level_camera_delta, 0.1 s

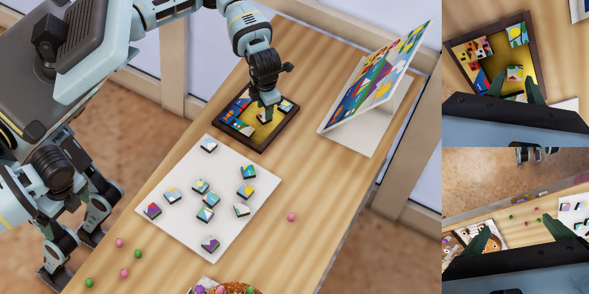R -290 1355 753, 0 100 0, 57 0 82, 110. L 205 1525 1222, 10 99 1, 39 -3 -92, 43. Base. Camera 1579, 4 81 58, 100 -5 0

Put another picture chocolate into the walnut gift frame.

R500500500 L502503498499484509500 B500500500
